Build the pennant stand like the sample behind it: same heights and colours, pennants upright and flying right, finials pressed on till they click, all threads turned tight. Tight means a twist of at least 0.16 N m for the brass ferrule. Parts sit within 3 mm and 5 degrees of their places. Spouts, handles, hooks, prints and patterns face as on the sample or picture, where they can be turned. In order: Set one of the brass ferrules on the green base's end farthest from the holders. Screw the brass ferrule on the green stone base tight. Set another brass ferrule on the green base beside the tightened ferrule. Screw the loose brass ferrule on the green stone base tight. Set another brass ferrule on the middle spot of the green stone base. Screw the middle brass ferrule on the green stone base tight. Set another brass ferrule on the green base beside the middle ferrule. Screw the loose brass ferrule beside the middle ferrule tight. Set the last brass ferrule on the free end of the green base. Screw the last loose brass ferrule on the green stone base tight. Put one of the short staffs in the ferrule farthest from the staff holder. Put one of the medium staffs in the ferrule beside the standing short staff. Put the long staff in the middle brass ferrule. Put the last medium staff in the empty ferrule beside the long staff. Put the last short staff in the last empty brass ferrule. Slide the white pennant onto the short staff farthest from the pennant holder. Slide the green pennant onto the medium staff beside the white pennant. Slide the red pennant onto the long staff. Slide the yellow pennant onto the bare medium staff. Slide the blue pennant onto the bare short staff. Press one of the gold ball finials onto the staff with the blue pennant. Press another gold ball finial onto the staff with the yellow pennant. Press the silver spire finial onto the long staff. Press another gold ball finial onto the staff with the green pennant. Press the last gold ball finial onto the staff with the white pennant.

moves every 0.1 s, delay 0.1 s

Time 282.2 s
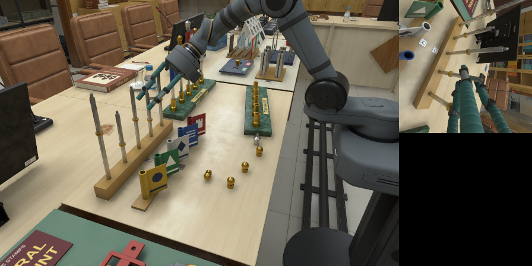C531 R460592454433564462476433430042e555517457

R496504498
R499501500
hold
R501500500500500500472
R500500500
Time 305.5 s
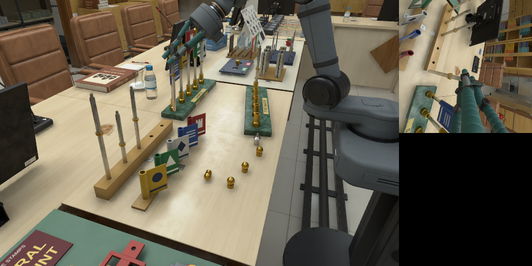C531 R480563481428564474465433434019e574508459

R546498533500496499500
R547498533
R547497533500497500500
R547497533500496500500
R547497533499496500500
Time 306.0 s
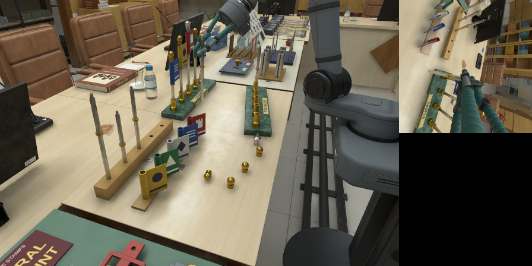C531 R505562498429564470468434432019e586506469

R547497534499497500500
R547497533500497500500
R547497533500496500500
R546497533
R546497533499497501500
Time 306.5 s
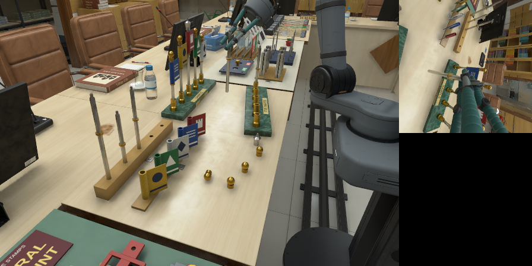C531 R530560516432565466472434430019e597508483

R547497533500497501500
R546497533500497500500
R545497532500497500500
R543499530500497500500
R538502527499497501500
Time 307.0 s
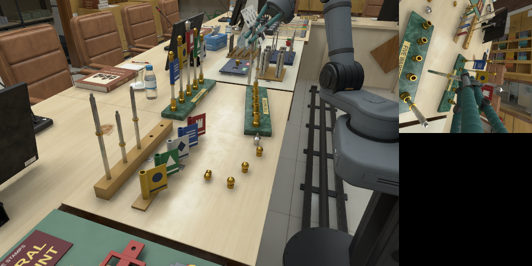C531 R555558533433565463476434429019e610512500

R524508517
R511514508500499500500
R502511501
R499506499
R500502500500500500500
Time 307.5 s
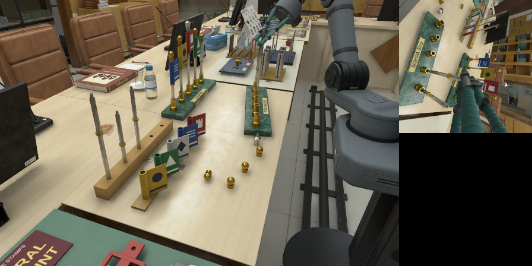C531 R564563539434564461478433429019e617517510

R500500500
hold
hold
R499501500
R498503500
R498505500501500500500
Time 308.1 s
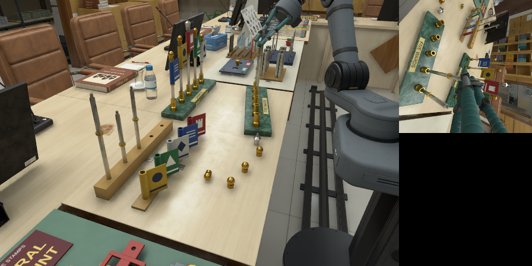C531 R563563539434564460478433429019e617517510

R498505499
R498505499501500499500
R499505500
R499505500
R500505500
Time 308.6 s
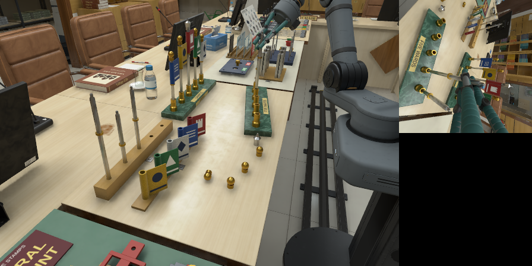C531 R562566539435565461478435428019e616517509

R500505500
R500505500
R500505500
R501505500
R501505500
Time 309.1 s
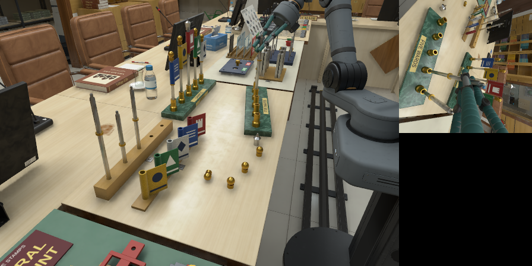C531 R562569539435565461478435428019e616517509

R500505500
R500506500
R500506500
R500505500
R500505500
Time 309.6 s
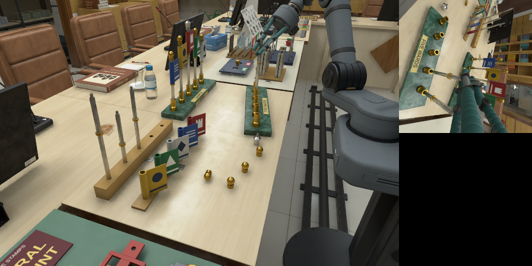C531 R562572539435565461478434428019e615517509

R500505500
R500505500e503500501
R500504500
hold
hold
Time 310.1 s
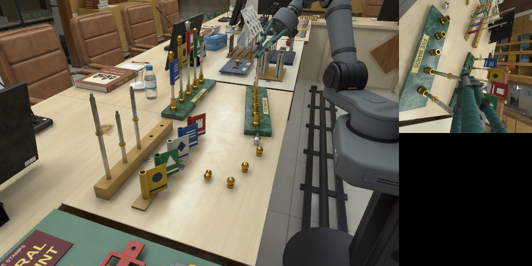C531 R562574539435565461478434428019e616517510

hold
R500500500500500500519
hold
hold
hold
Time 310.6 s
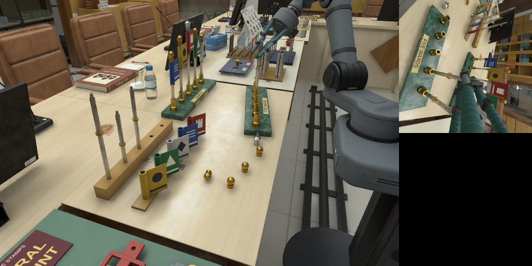C531 R562574539435565461478434428034e616517510

hold
hold
hold
hold
hold
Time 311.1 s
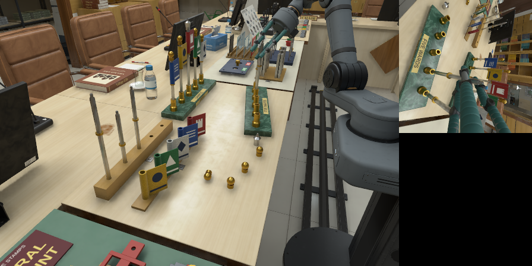C531 R562574539435565461478434428038e616517510

hold
hold
R506494504
R514487508
R523477514501500501500
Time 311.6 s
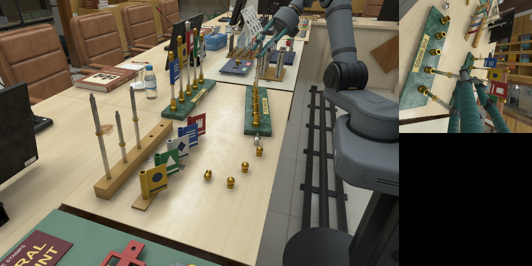C531 R565572540435565461477435428038e618518511

R524470516503498502504
R509464512510492506500
R490461506518486511500
R475459501524481514500
R470459498527479514500
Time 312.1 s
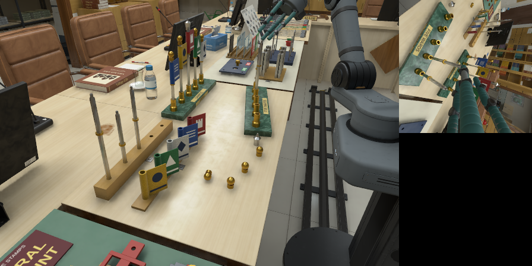C531 R566553545433566465500453412042e622520515

R469461497528479514500
R468464494529478515500
R468470488529478514500
R469478482529478513500
R470487474529479512500e501471459
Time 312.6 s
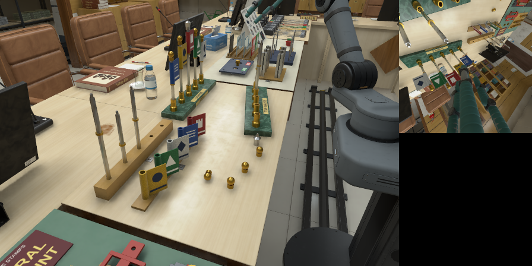C531 R552537541430566472538502408042e616522515

R472495470529480512500e509469451
R474501465530480511500
R473507461531479510500
R471510457531479509500
R472510457531479508500
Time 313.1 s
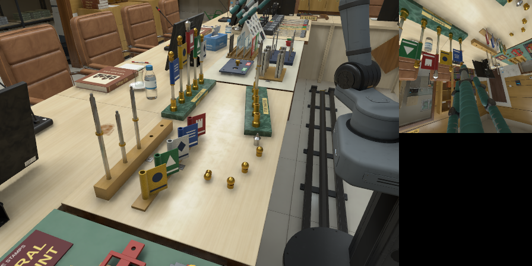C531 R537537523427565481563555445042e618508491

R473510458531479507500
R473510458531479507500
R472510458531479506500
R473510457532479505500
R473510457532479505500
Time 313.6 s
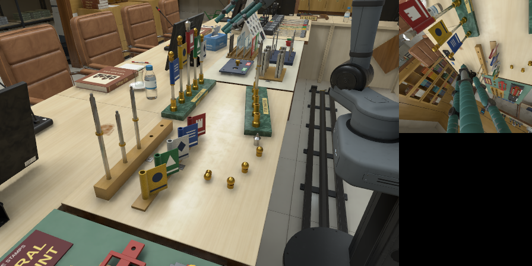C531 R520543499424564491562576517042e622503469

R473510458531479504500
R472509459532479503500
R472509459532480503500e495500493
R472509457532480503500
R473509458532480502500
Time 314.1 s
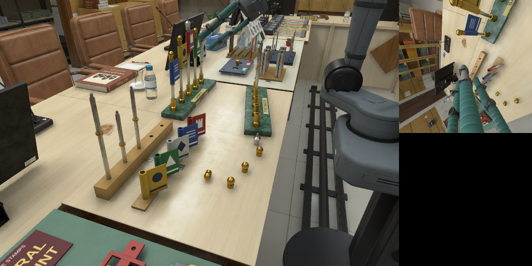C531 R505548476422562500540550577042e620503463

R472510458532480501500
R472510458532480500500
R473509458532481499500
R473509458532481499500
R473510458533481499500
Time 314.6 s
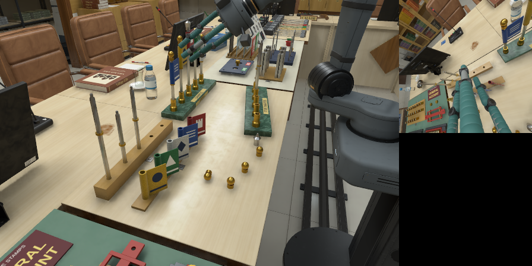C531 R492553456421561507509501600042e610503456

R473510458533481498500
R473509458533481497500
R472509459533481497500
R473509459533482496500
R473509458533482496500
